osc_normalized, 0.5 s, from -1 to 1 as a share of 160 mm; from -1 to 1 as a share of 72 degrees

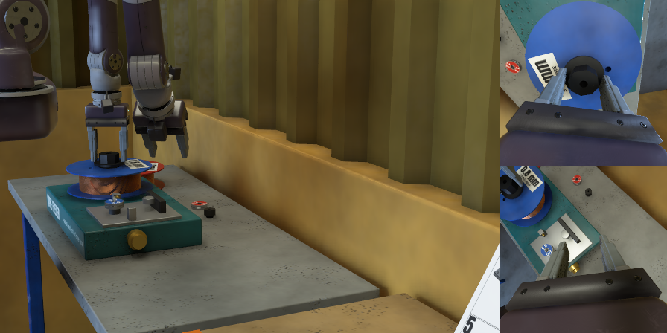R 387 30 217, 34 55 -77, 85 -52 0, 54. L 339 336 148, 0 0 -100, -92 40 0, 59. Base. Camera -93 -1454 527, 40 89 -22, 91 -41 0

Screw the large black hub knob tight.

[0.000, 0.000, 0.000, 0.000, 0.000, 0.000, -0.16, 0.000, 0.000, 0.000, -0.002, -0.001, 0.780, -0.27, 0.000, 0.000, 0.000]
